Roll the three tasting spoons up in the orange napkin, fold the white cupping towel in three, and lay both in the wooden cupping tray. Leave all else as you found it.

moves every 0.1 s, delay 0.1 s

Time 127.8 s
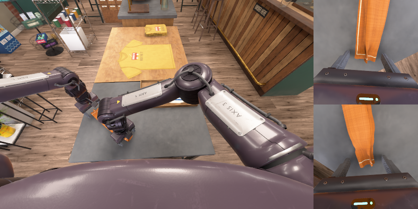C557 R461661299500600500558500581085e528561305 L406662339500600500442500419085e385550280 E500557

R501501499
hold
R501500499500500500460 L501500498500500500460
R501500499500500500460 L501500498500500500460
R501500499500500500460 L501499499500500500460
hold
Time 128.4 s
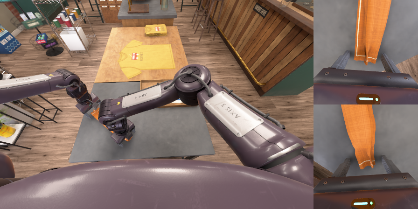C557 R461662299500600500558500581085e527561305 L406662339500600500442500419085e385551281 E500557

hold
R502500500501500500460 L501500499501500500460
R501500498500500500460 L500500498500500500460
R500500498500500500490 L500500498500500500490
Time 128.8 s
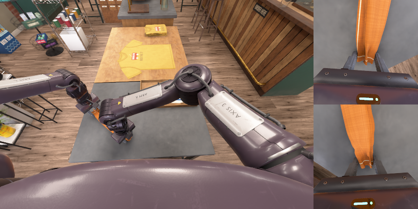C557 R461662299500600500558500581026e527561305 L405662339501600500442501419032e385551280 E500557

R500500499500500500490 L501500499500500500490
R501500500500500500492 L502499500500500500490
R501500500500500500492 L502500500500500500490
R502500500500500500490 L501500499500500501490
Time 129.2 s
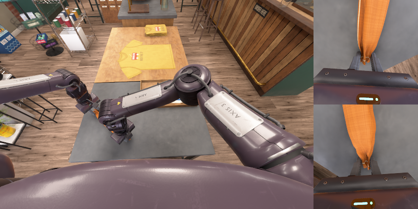C557 R461662299500600500558500581029e527561305 L406662339501600500442500419034e385551280 E500557

R502500499500500500470 L500499499500500500463
L500500499500500500500
hold
hold
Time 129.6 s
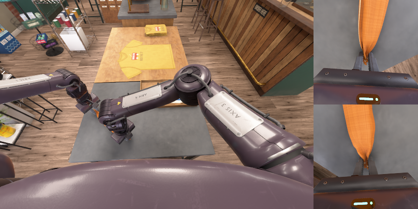C557 R461662299500600500558500581011e527561305 L406662339500600500442500419017e385551281 E500557

hold
hold
R501498500 L501497499
R502487500 L502486499
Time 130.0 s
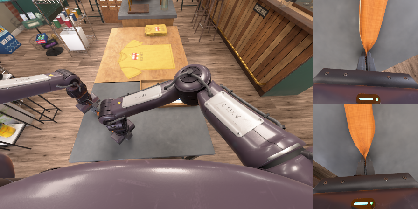C557 R461662299500600500558500581002e527561305 L406662339500600500442500419003e385551281 E500557

R502475500 L503474500
R504469500 L505468502
R507469502 L506469503
R510470504 L509470504e504488504
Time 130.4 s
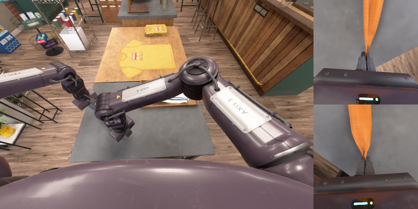C557 R462652299500600500558500581002e530556307 L407652339500600500442500419003e384547278 E500557

R511472506e510475505 L511471506
R513473508e510468503 L513472508
R514476507e511472502 L513475508
R510486503e507486501 L509485504
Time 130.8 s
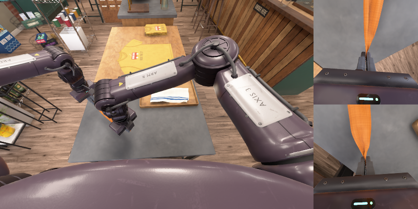C557 R468638303500600500558500581002e537542309 L412637343500600500442500419003e385541280 E500557

R504495501e501496500
Re497500499
hold
hold
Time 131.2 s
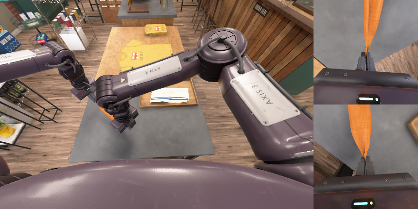C557 R468637303500600500558500581002e537541309 L413637343500600500442500419003e385540280 E500557

hold
hold
hold
hold
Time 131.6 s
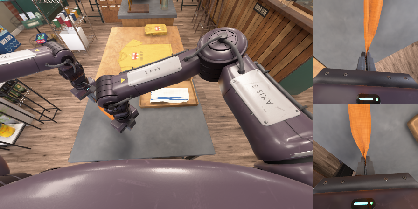C557 R468637303500600500558500581002e537541309 L413637343500600500442500419003e385540280 E500557

R514499509502497499500 L510499504502497499500
R527498520503494498500 L519498509503494498500
R533498525503494498500 L524498511503494498500
R533499525504494498500 L525498512504494498500
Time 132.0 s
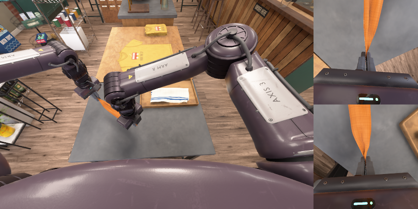C557 R476636310502600503554496584002e542540310 L418637346502600503446503416003e387541282 E500557

R532499524504493498500 L523498511504493498500
R530498524504493498500e520491501 L522498510504493497500
R530498524504494497500e518491500 L523498510505494497500
R530498524504494498500e519491499 L523499510505494498500
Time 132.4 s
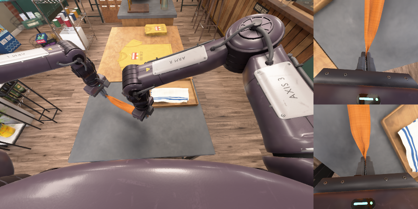C557 R489636321504600509545490589002e551536311 L428636352505599509455510411003e389542285 E500557

R531499524505493498500 L524499510504493498500
R531499525505493498500 L524498510504493499500
R530498525504494498500 L524497511504494499500e513499513
R530498525504494499500 L524498510504494498500
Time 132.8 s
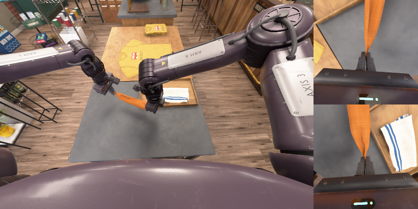C557 R502636332506599516535483592002e560532310 L438636357506599516465517408003e392543289 E500557

R530498524504493499500 L524498510505493498500
R529499524505493499500 L525498509505493499500
R529499525505494499500 L525498509504494499500
R529498525505494499500e517494495 L524498510504493499500
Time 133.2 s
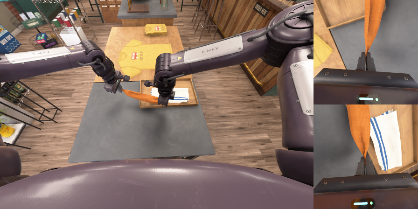C557 R515636344506597523525476594002e570530309 L449635362506597523475524406003e397543293 E500557

R529498525504494499500e518497495 L524499510505493499500
R528499525504493499500e522508496 L525499510505494499500
R527500526505493499500e522510496 L524499511505494499500
R527500528505494499500e520511496 L524499512505493499500
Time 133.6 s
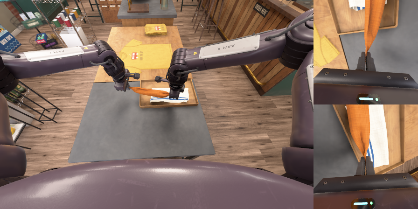C557 R527635356505595529515470594002e579530307 L459635367505595530484530406003e403544298 E500557

R525500529505494499500e519513496 L523500513504493500500
R524501529505493500500 L522502513504493500500
R523502530505493500500e513513497 L521502515505493500500
R521503530505494500500e509515499 L519502515505494500500
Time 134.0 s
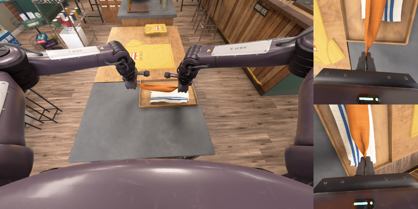C557 R537636369502593536505464593002e587535305 L469636373502593536495536407003e412546303 E500557

R519503531505494500500 L518503516505494499500
R517503533505493500500 L518504517505493499500
R516504532504495500500e499515502 L517505518504495500500
R517504529503497500500e496517504 L516504521503496501500
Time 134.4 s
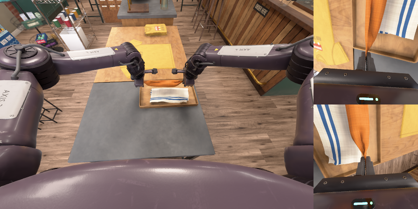C557 R546639384498591542496458591002e590539304 L478639381499591542504542409003e422549308 E500557

R517504527502498500500e491514506 L516504523
R515506524e487513507 L515506522
R508512514 L508512513
R502519503 L501520503
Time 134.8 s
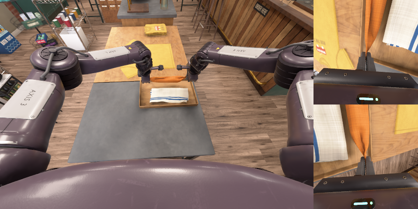C558 R552642396497590544494456590002e588545306 L484641391497590544506544410003e435552311 E500557

R499522498 L499523498
R499523496 L498523497
R500523497 L498523497
R500522497500500500521 L499522497500500499521e510512499
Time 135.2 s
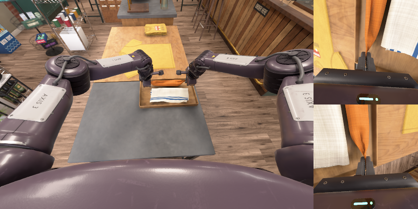C557 R553652396497590544494456590002e586551307 L484652392497590544506544410003e439559311 E500557

R499513497 L500513497
L500503497
R499498498
hold
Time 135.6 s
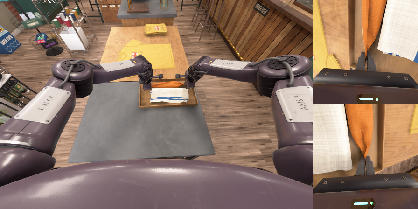C558 R552657395497590544494456590006e584555307 L484657391498590544506544410012e440561310 E500557

hold
R500496497 L499496497
R500481489 L500480489
R501464480 L500463479
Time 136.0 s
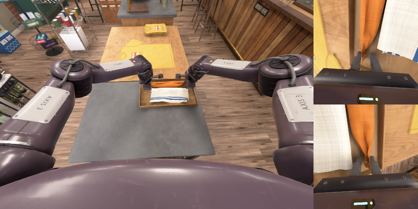C558 R553656394497590544494456590023e585555307 L484656390498590543506544410024e440561310 E500557

R501460470497500500500 L496459469498500500500
R502465463494500500511e518474489 L493466462494500500511
R502475459492500499500e514479490 L490476458492500500500
R503483456491500499519e514484489 L487483454491500500519
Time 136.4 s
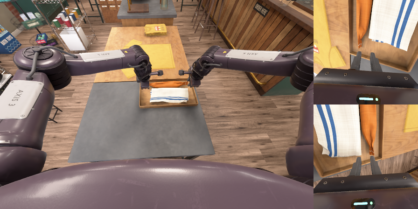C557 R554640382497592539494460592023e596544302 L483640377498592539506539408024e428552310 E500557

R503487453491500499500 L486487452491500500500
R503487452491500499524 L486487452491500500522
R503487451490500500500e505497495 L487487451490500499500e480491491
R503487452490500500508e512491487 L487487451491500499509e483481492
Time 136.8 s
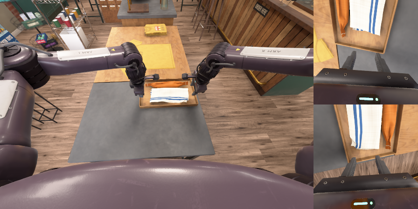C557 R555634359499597525494475597052e605536294 L477633354499597525506525403051e414546305 E500557

R504487451491500500500 L486488452491500500500e485473490
R503488454492500499500 L487489455491500500500e488475490
R502493472494500499500 L492493471494500500500e494485494
R500498490 Le499497499
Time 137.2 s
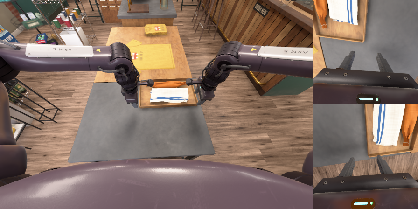C557 R557629342499599515493485599060e611533289 L472629337499599515506515401060e408536301 E500557

L499501499
hold
R500499499 L499499498
hold
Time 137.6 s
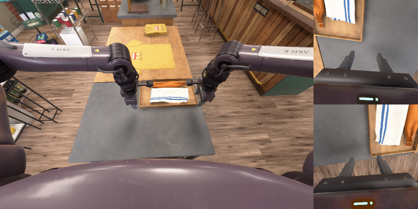C557 R557629342499599514493486599060e611533288 L472629336499599514506514401060e408536300 E500557

R500498497
R499498498
hold
hold
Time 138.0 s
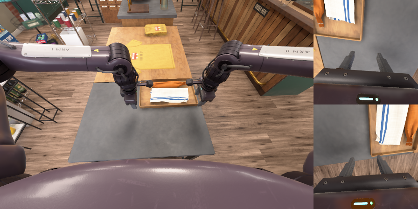C557 R557629342499599514494486599060e611533288 L472629336499599514506514401060e408536301 E500557

hold
R500499498
hold
hold
hold
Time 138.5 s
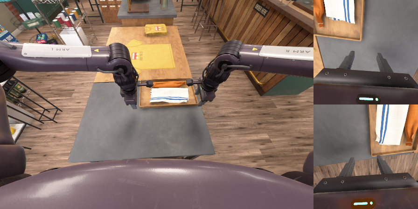C557 R557629341499599514494486599060e611533288 L472629336499599514506514401060e408536301 E500557

hold
hold
hold
hold
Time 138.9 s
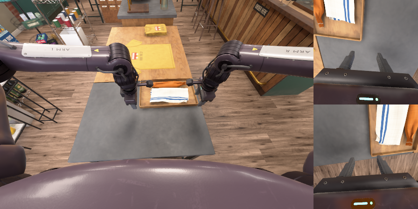C557 R557629341499599514494486599060e611533288 L472629336499599514506514401060e408536301 E500557

hold
hold
hold
hold
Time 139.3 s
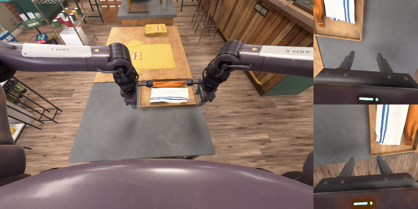C557 R557629341499599514494486599060e611533288 L472629336499599514506514401060e408536301 E500557

done
